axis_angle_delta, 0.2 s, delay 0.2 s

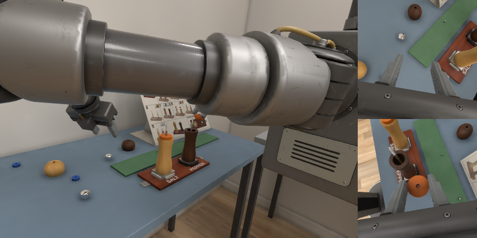R 482 -57 181, 4 64 -77, 100 -6 0, 38. L 544 304 158, 34 -55 -77, -85 -53 1, 52. Camera -19 605 392, 65 -71 -28, -72 -69 9

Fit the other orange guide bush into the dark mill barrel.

right position: -3.4 3.7 3.5; rotation: 0.00 -0.07 -1.00 0.8; gripper: 2.8
left position: 6.4 6.0 -3.4; rotation: 0.02 -0.02 1.00 18.3
